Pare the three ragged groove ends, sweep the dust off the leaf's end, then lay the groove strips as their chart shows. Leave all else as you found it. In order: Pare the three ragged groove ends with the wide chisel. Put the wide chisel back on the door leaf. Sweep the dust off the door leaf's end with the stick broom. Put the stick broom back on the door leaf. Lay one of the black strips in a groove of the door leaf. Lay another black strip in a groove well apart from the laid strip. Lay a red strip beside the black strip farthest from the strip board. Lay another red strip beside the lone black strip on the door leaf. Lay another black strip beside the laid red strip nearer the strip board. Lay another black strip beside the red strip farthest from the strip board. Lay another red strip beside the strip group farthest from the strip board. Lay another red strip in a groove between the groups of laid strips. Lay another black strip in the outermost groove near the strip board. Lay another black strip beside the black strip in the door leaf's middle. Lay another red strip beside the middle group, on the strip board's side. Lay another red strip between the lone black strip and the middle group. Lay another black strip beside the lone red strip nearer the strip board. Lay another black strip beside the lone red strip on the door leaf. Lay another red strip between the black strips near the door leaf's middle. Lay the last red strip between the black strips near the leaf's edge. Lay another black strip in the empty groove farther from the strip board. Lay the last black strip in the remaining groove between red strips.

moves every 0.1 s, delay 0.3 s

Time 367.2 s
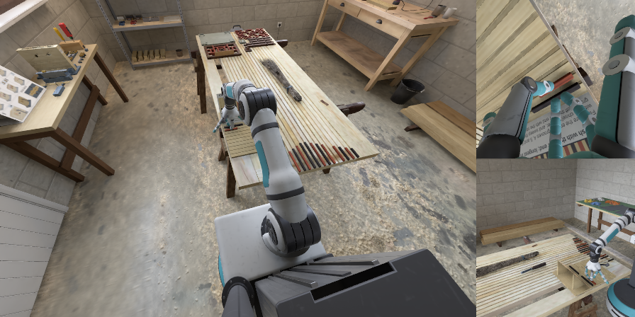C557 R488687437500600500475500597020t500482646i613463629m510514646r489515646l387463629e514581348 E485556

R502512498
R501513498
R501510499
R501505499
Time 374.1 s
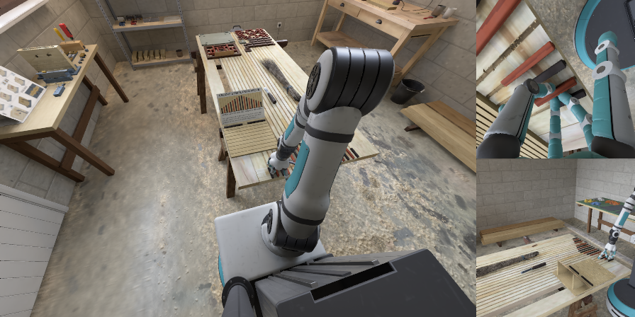C557 R552695360501600509403503476011t500486646i598468641m508510646r492510645l405469643e543540311 E485556

R499501499
R502501500
Rm501492496r500493497
R500500499t500507496m500494497r500495498l496499497
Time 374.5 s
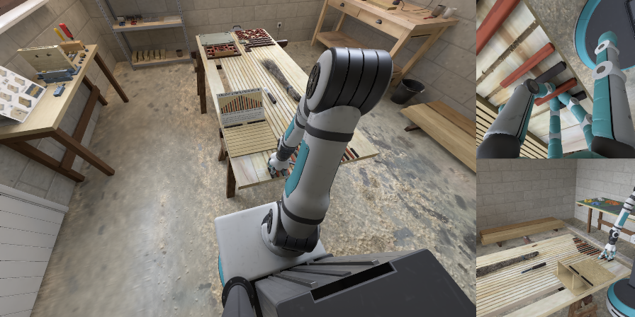C557 R552696360501600509403503476011t500486646i598468641m507510646r491510646l405469643e544541312 E485556

Rt500502499i501500500m500498499r500498499l499499499
Rt500499500m500500501r499500500l499500500
Rm501501500r499500500
Rm501501500r499501500
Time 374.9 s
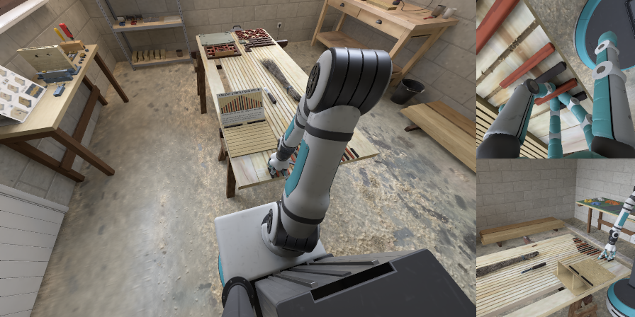C557 R552696360501600509403503476011t500485646i598468641m508510645r491510646l406470644e544541313 E485556

Rt500500499i499500501
Rt500498500i502499499m503503501r498502500l496499498
Rt500498500l497499498
Rm504504501r499501500
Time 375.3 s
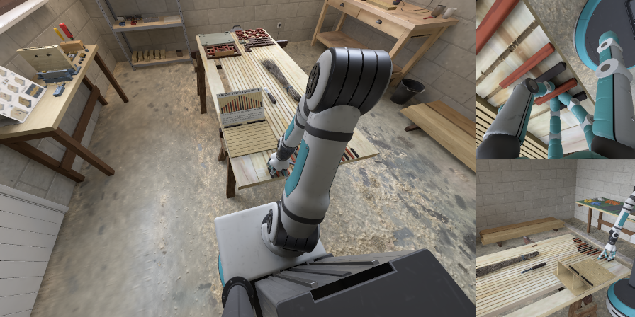C557 R552696360501600509403503476014t500484646i599468641m508511645r491511646l405470643e544541313 E485556

R500499499
R500498499t500501500
Rm502503501
hold
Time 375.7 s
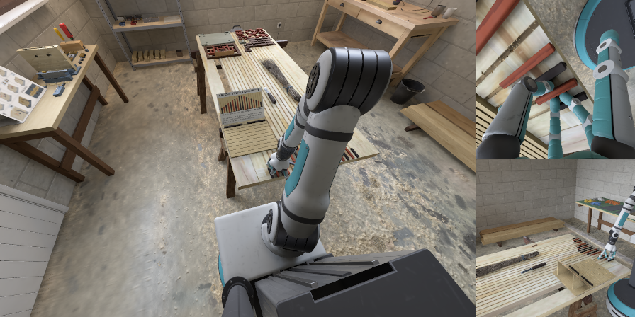C557 R552696360501600509403503476018t500482646i600467640m510513645r489513646l404469643e544541313 E485556

hold
R500498500
R500496500
R500491499m500502501
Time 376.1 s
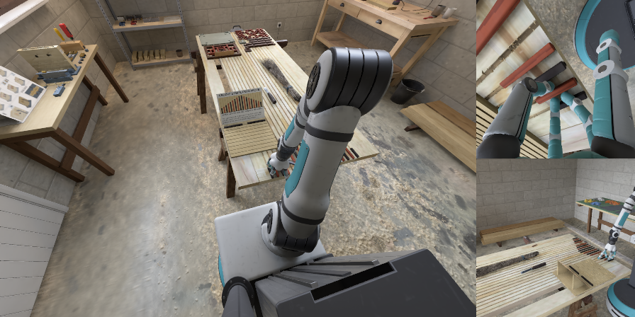C557 R552696360501600509403503476019t500483646i600467640m511514645r489513646l405469643e544541312 E485556

R500487500t500499500i513496489r500502501l483494486
R499484504500503500500m499499501l482494485
R498483510500506500500m499498500
R496487519500511501500l490497491
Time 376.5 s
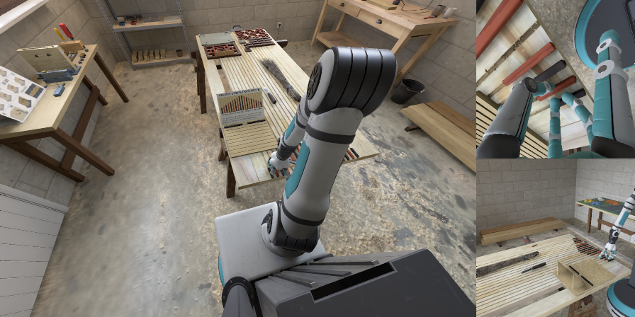C557 R552693360501600509403503476020t500483646i600467640m512516646r489513646l404469643e543540310 E485556

R494492527499515501500
R493496532499518501500l496498496
R493497534500519501500l497499497
R493498535500519501500
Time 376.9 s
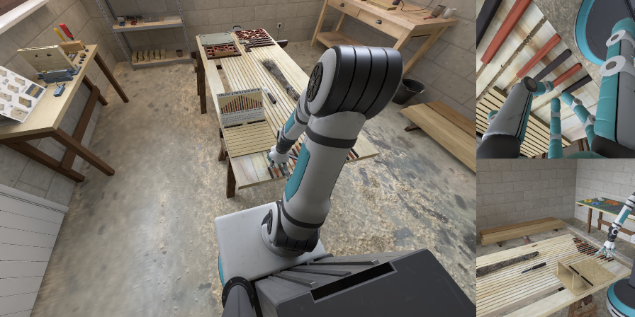C557 R551687366502600509401503488020t500482646i611464631m511515647r489514647l390465632e542538307 E485556

R493497534499519501500
R493497534499519502500
R493497534500519502500
R494497533500519501500
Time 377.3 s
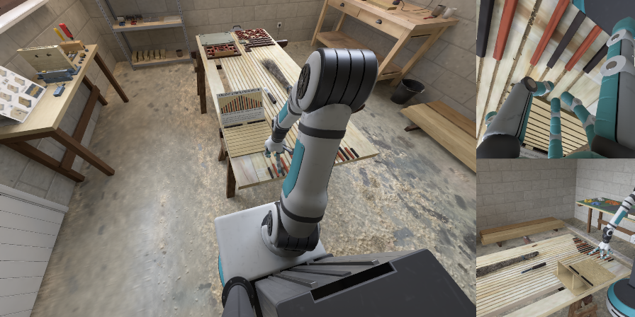C557 R548686379503600507401502513020t500482646i611464631m511515647r489515647l389464631e540542314 E485556

R493497533500518501500l498499498
R493497534500518501500
R493497534499519501500
R493497534499519501500l500500499
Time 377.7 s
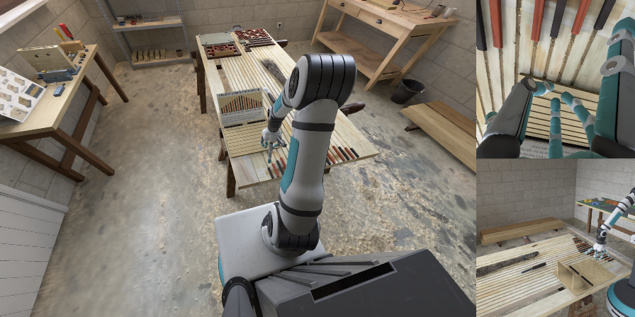C557 R545685394503600505409501541020t500482646i611464631m511515647r489515647l388464630e539547323 E485556

R493497534500519501500
R493497534500519501500l499500499
R493497534500519501500l498499498
R493497534500519501500
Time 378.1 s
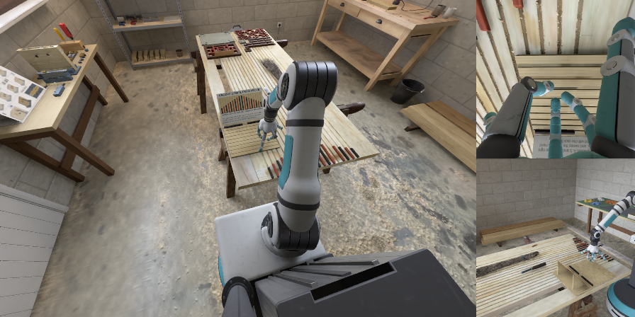C557 R542684411503600502426500568020t500482646i611464631m511515647r489515647l388464630e538554331 E485556

R493498536500518501500l497499497
R492501541500516501500
R491504545500514501500
R491505543500512501500
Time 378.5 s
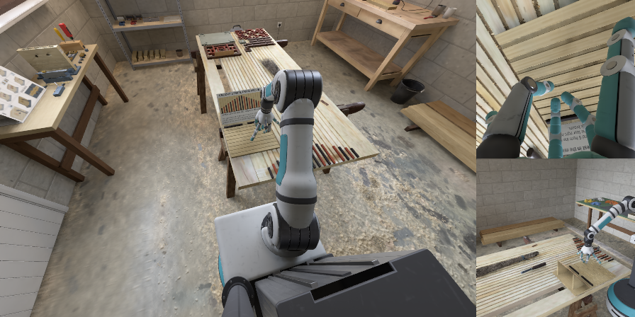C557 R538683427502600501449500586020t500482646i611464631m511515647r489515647l389464631e537563340 E485556

R491505540500510501500
R493505534501508501500
R495504525501506500500
R497501515501504500500
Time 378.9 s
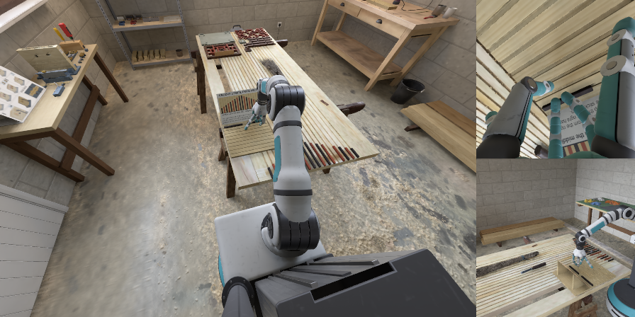C557 R535685445501600499468501595020t500482646i611464631m511515647r489515647l389464631e536580350 E485556

R499499506
hold
hold
hold
